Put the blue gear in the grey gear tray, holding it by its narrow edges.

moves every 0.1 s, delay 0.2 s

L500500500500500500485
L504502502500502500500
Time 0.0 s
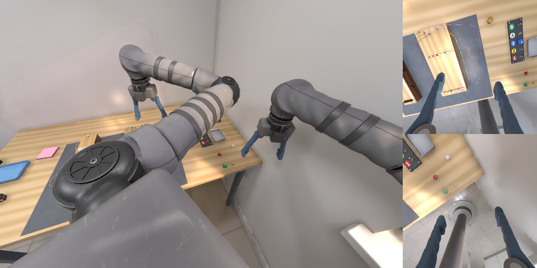C543 R565609332500600500599500490124e608551261 L446600379500600500599500490124e523551351

L509504505500504500470
L520509511500509500500
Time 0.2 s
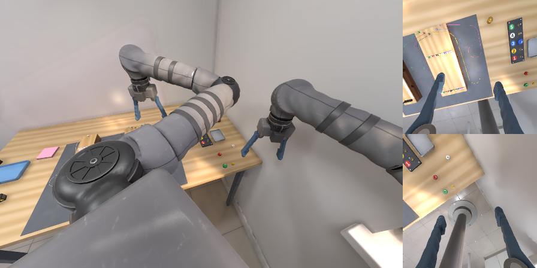C543 R565609332500600500599500490124e608551261 L446600379500600500599500490124e523551351

L532515517500514500460
L544522523500519500482
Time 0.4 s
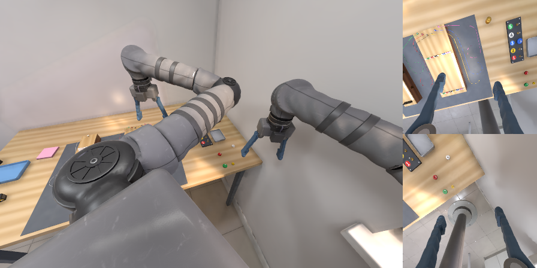C543 R565609332500600500599500490124e608551261 L448601380500600500599500487111e524552350

L551527526500522500484
L554530529500524500500
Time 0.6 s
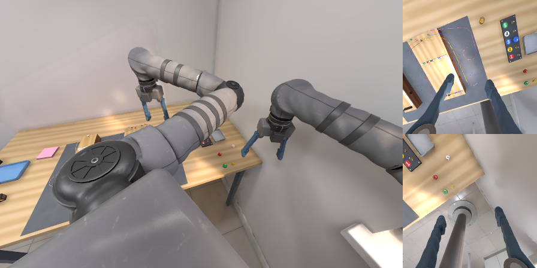C543 R565609332500600500599500490124e608551261 L453604383500600500598500479080e527553348

L555533529500524500485
L555534529500525499500
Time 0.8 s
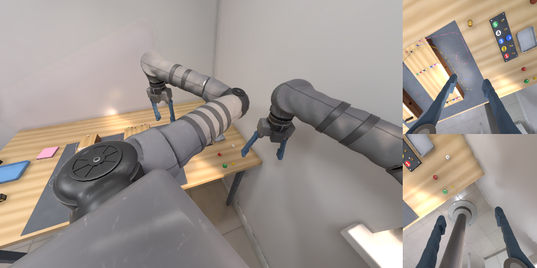C543 R565609332500600500599500490124e608551261 L462608387500600500594500466065e531557345

L555536528501525499500
L544529522501520499500e510511486
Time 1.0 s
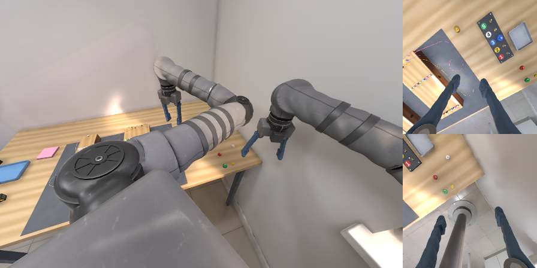C543 R565609332500600500599500490124e608551261 L471614392499600499589500454050e534562341

L526518513e509489492
L511507506501505499500e508469497
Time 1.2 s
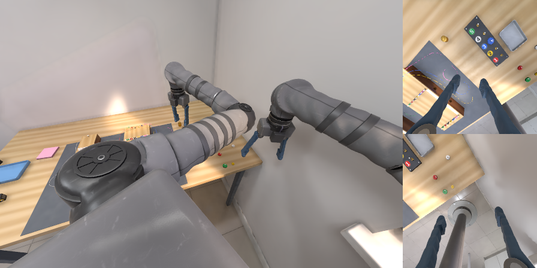C543 R565609332500600500599500490124e608551261 L480620397500600499581500441050e536567338

Le505459500
L501500501e503456500
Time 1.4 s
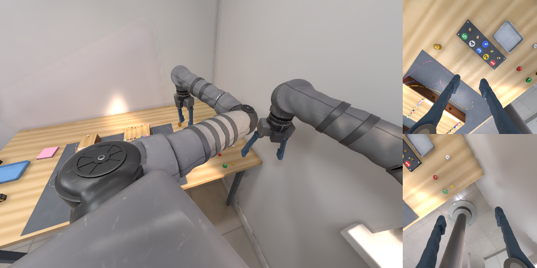C543 R564609332500600500599500490124e608551261 L484622399500600499577500436050e537567336

L506503503500503500485e502462499
L520515511500510501500e503482497
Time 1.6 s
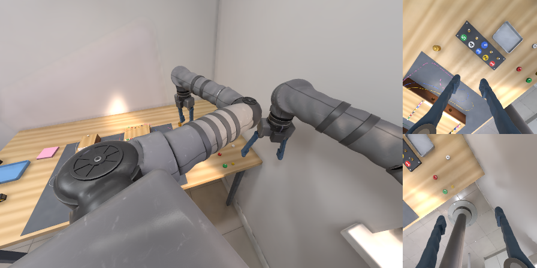C543 R565609332500600500599500490124e608551261 L484623399500600500577499436050e538561336

L535528519500517501500e503494496
L546538524500522501500e502502498
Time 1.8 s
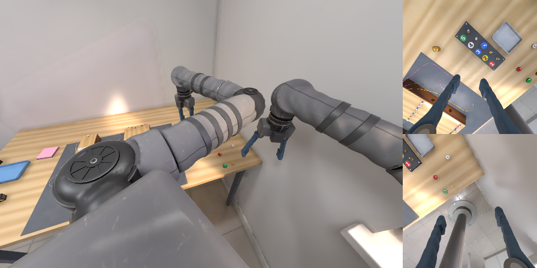C543 R565609332500600500599500490124e608551261 L485623400501600500575499434050e539553336

L548541525501524500500e499502501
L545542524501523500500e497506504
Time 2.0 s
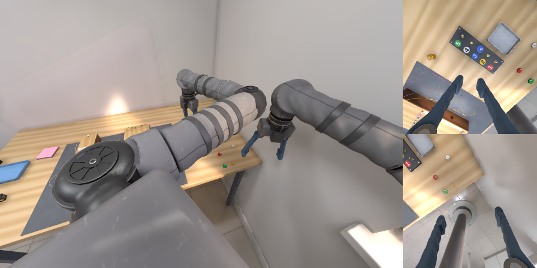C543 R565609332500600500599500490124e608551261 L491628403500600499568500427035e539552336

L539539521501521499500e495504506
L529532515501517500500e495506506
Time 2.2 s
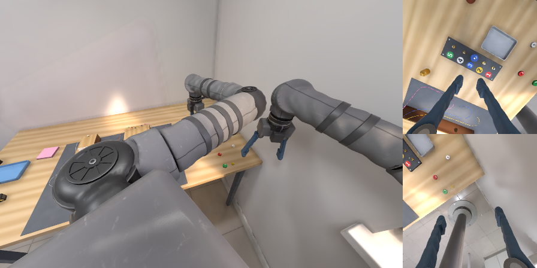C543 R565609332500600500599500490124e608551261 L499635407500600499558500418035e539552336

L519523510501512499500
L510513505
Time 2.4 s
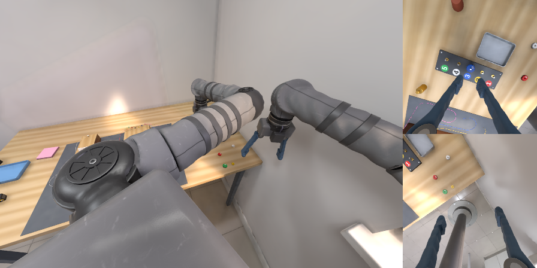C543 R565609332500600500599500490124e608551261 L506642411500600499547499412035e538553337

hold
hold
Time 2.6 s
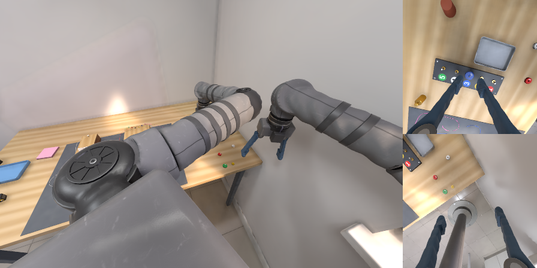C543 R565609332500600500599500490124e608551261 L509645412500600499541500409035e537554338

L500501500
hold
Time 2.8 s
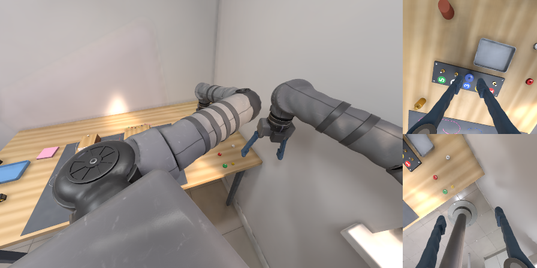C543 R565609332500600500599500490124e608551261 L509646412500600500540500408035e537555338

hold
L500505500
L499512501
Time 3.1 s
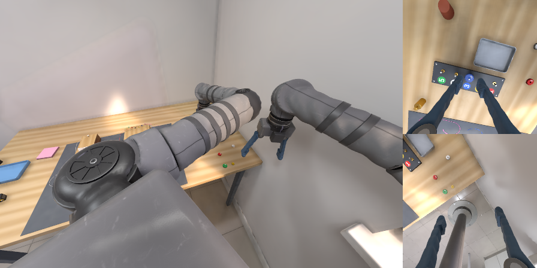C543 R565609332500600500599500490124e608551261 L509646412500600500540500408035e537555338

L499517501
L499519501
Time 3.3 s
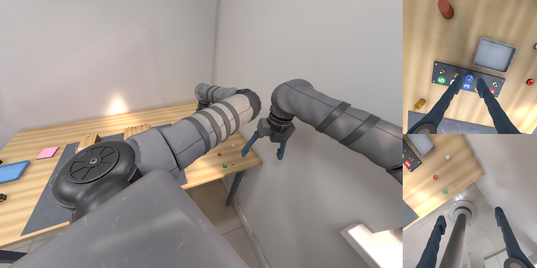C543 R565609332500600500599500490124e608551261 L509647412500600500540500408035e537555338

L500517501
L500514500
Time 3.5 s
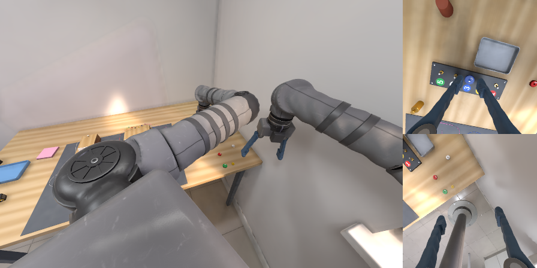C543 R565609332500600500599500490124e608551261 L509650413500600500540500408035e537557339

L500509501
L500504500
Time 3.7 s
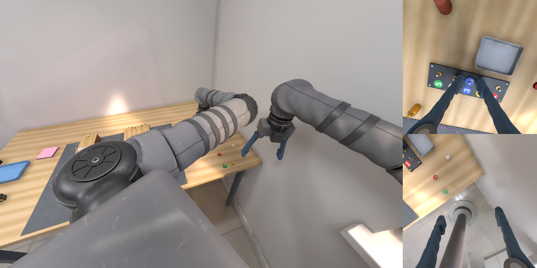C543 R565609332500600500599500490124e608551261 L509653413500600500540500409035e536559339

hold
L500502500500500500490
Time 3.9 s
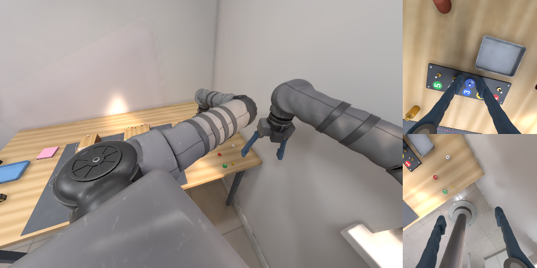C543 R565609332500600500599500490124e608551261 L509654413500600500540500408035e536560339

L500502500500500500490
L500502500500500500490
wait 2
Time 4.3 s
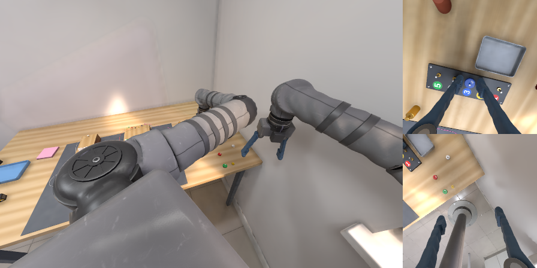C543 R565609332500600500599500490124e608551261 L509654413500600500540500408035e536561339

L500502500500500500494
hold
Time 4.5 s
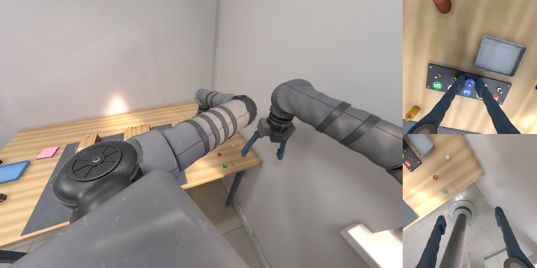C543 R565609332500600500599500490124e608551261 L509654413500600500540500408027e536561339

hold
hold
hold
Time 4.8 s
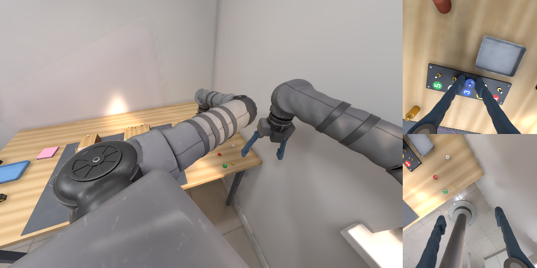C543 R565609332500600500599500490124e608551261 L509654413500600500540500408027e536561339

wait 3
Le502517495
Le503532490
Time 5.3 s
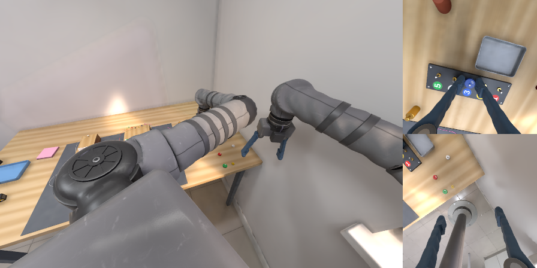C543 R565609332500600500599500490124e608551261 L509654413500600500540500408027e536561339

Le502544487
Le498548487
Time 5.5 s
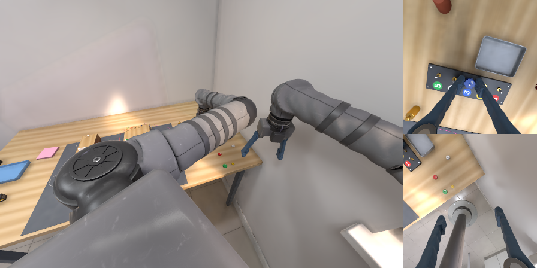C543 R565609332500600500599500490124e608551261 L509654413500600500540500408027e536562339

Le495549488
Le491549490
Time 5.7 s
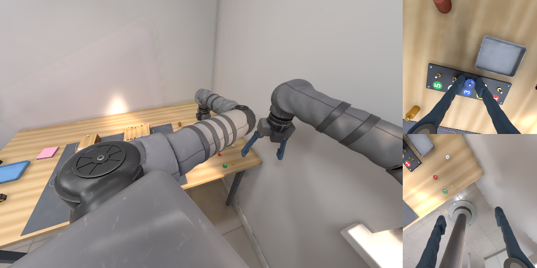C543 R565609332500600500599500490124e608551261 L509654413500600500540500409027e536568337

Le487548491
Le483547492
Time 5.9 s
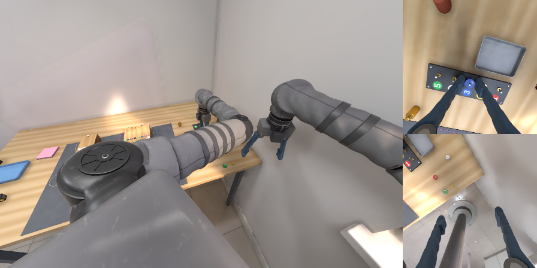C543 R565609332500600500599500490124e608551261 L509654413500600500540500409027e536576335

Le479546494
L500501500e475545495
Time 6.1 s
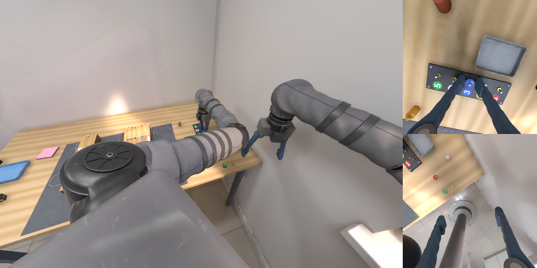C543 R565609332500600500599500490124e608551261 L509654413500600500540500408027e534584333

L500499500e479534497
L500496500e487519499
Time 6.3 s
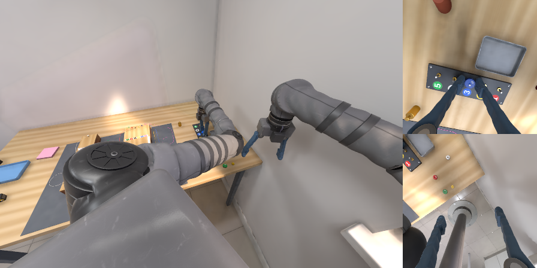C543 R565609332500600500599500490124e608551261 L509654413500600500540500408027e531591332

L501488500
L503480499
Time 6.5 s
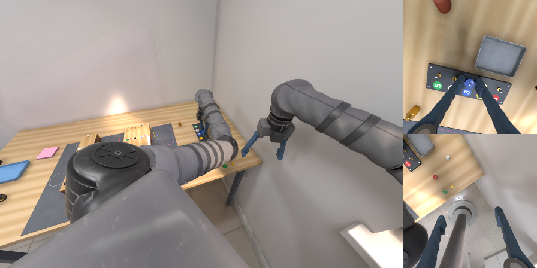C543 R565609332500600500599500490124e608551261 L509654413500600500540500408027e527598332

L513477497500499500500
L527479493
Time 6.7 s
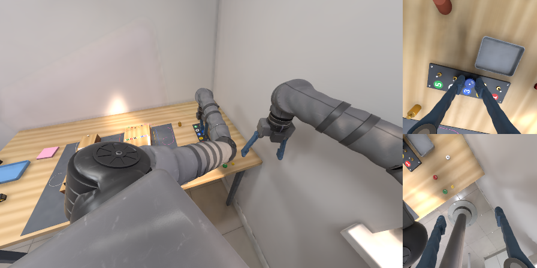C543 R565609332500600500599500490124e608551261 L509652413500600500540500408027e526599332

L538486491e513496488
L543494489500499500500e505508487
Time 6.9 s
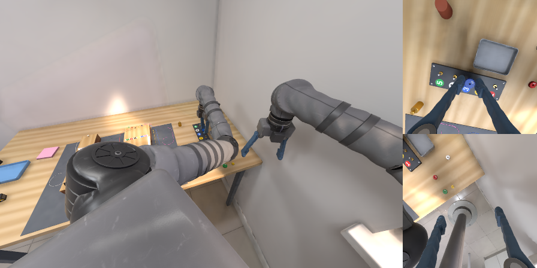C543 R565609332500600500599500490124e608551261 L511648412500600500541500409027e528597332

L543502489500498500500e500514487
L538507490
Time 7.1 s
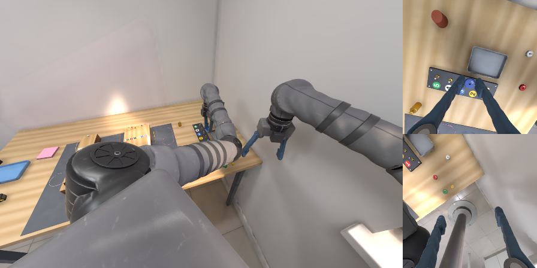C543 R565609332500600500599500490124e608551261 L518646411500600500541500409027e530596330

L529508492
L520508495
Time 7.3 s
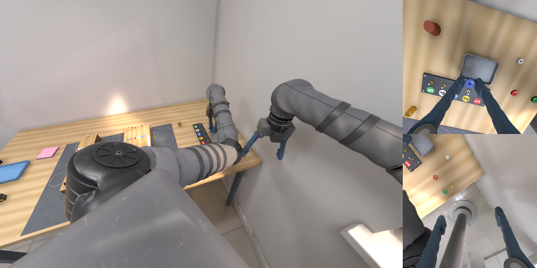C543 R565609332500600500599500490124e608551261 L525646409499600500542501409027e530598328

L512506497
hold
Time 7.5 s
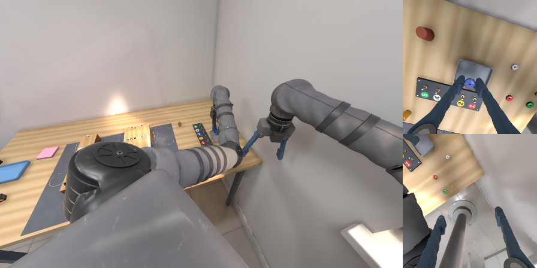C543 R565609332500600500599500490124e608551261 L529648408499600500543500410027e531600326

hold
hold
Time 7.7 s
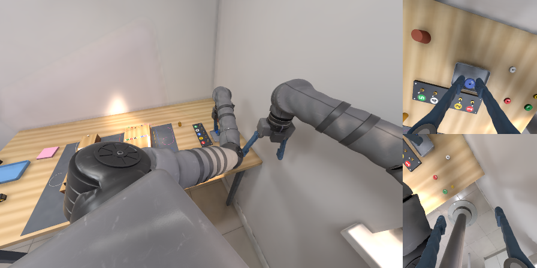C543 R565609332500600500599500490124e608551261 L531649407500600500543500410027e531600325

L499501500
L499506500
L500511500
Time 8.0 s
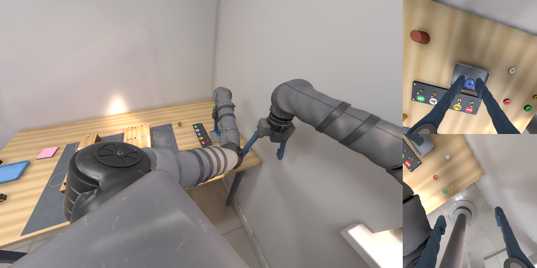C543 R565609332500600500599500490124e608551261 L532649407500600500543500410027e531600325

L500514500
L500514500
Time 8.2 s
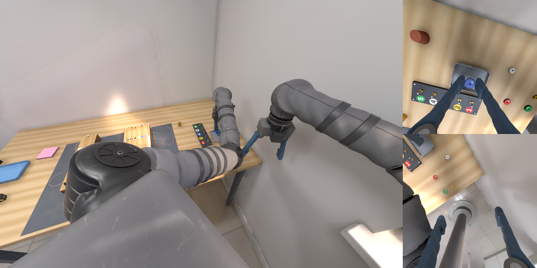C543 R565609332500600500599500490124e608551261 L532649407500600500543500410027e531600325

L500511500
L500509500
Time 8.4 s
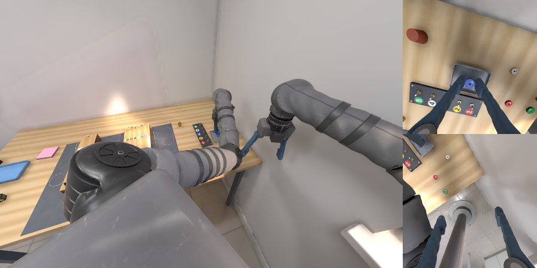C543 R565609332500600500599500490124e608551261 L532652407500600500543500410027e530602325

hold
hold
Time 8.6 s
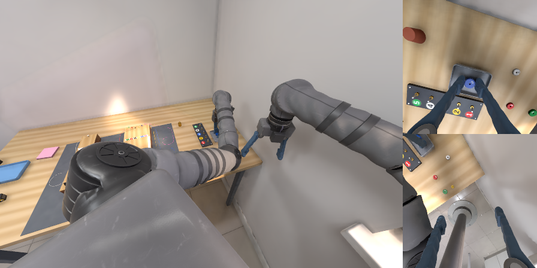C543 R565609332500600500599500490124e608551261 L531653407500600500543500410027e529603325

hold
hold
